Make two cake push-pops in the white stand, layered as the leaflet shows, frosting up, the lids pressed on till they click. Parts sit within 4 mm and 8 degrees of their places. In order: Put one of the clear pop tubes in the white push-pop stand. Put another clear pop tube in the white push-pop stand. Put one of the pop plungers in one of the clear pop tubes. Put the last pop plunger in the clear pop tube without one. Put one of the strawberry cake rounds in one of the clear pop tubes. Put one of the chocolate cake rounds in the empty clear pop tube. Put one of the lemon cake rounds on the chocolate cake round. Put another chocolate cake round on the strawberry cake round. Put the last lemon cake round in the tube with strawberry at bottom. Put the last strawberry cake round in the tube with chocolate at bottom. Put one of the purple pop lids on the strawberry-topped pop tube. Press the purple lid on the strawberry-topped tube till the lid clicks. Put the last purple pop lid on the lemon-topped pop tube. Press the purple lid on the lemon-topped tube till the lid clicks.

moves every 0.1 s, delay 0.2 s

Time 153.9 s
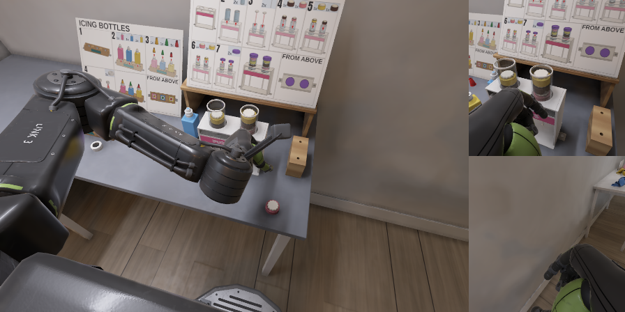C553 R639586324495579561600500508026t515518624i515575626m506543574r490540566l479539559e631563218 L517612332555580524536503407040t515491624i515415625m507456574r490460566l479461560e432568329 E515552

L503535474499504498500e497548482
L501530477499504498500e495541480
L501523482e497529485
L500513490500501500500
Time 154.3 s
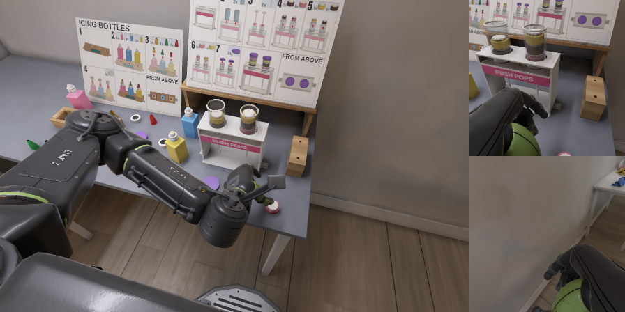C553 R639586324495579561600500508026t515518624i515575626m506543574r490540566l479539559e631563218 L518629320558579519530501405040t515491624i515415625m507456574r490460566l479461560e432587322 E515552

L500504496500501500500
hold
hold
L504506504t500495500i500505500
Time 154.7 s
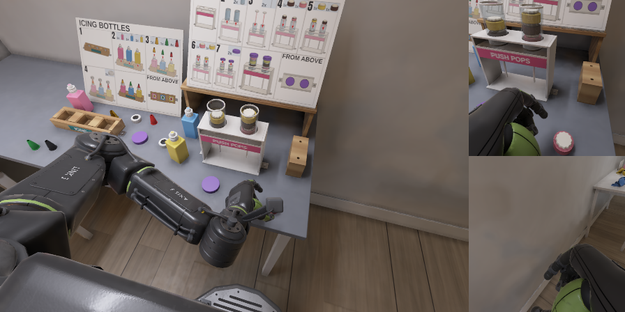C553 R639586324495579561600500508026t515518624i515575626m506543574r490540566l479539559e631563218 L519633316559579517528500404040t515491624i515415625m507456574r490460566l479461560e432591320 E515552

L511514509t500496500m500500499r500500499l500500499
L513518510t500496500m499500500r500499500
L512519508t500497500i500504500r500500499
L507519505t500499500i500501500r500500501e501514491
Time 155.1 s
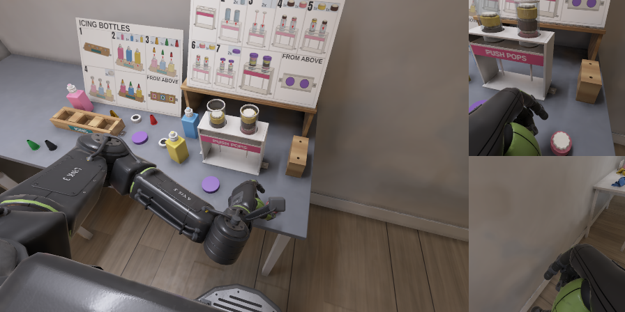C553 R639586324495579561600500508026t515518624i515575626m506543574r490540566l479539559e631563218 L522638319559579517528500404035t515488624i515419625m507456574r490460566l479461559e434592320 E515552

L503517502t500497500i500504500m500500499r500500499e498514490
L500514501t500501500i500499500m501500500r500500501l500500501
L499512500t500501500
Lt500501500m500500501
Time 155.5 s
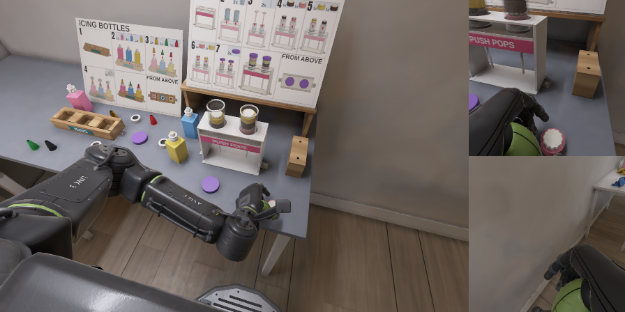C553 R639586324495579561600500508026t515518624i515575626m506543574r490540566l479539559e631563218 L525646321559579517528500404031t515485624i515422625m506456574r490460566l479461559e434598316 E515552

L499501499
hold
hold
L500499500t500495500i500504500
hold
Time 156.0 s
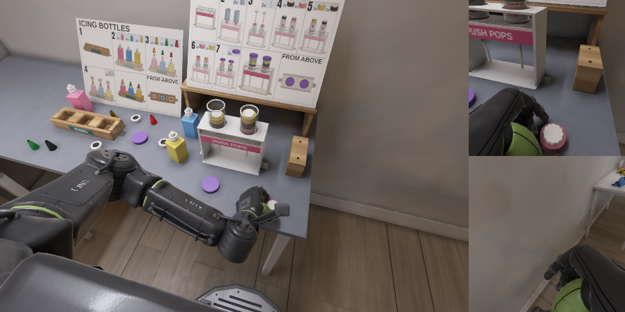C553 R639586324495579561600500508026t515518624i515575626m506543574r490540566l479539559e631563218 L525649321559579517528500404033t515486624i515421625m506456574r490460567l479461560e434598315 E515552

Lt500495500i500504500
Lt500496500i500504500
L499499499t500496500i500504500
Li500504500
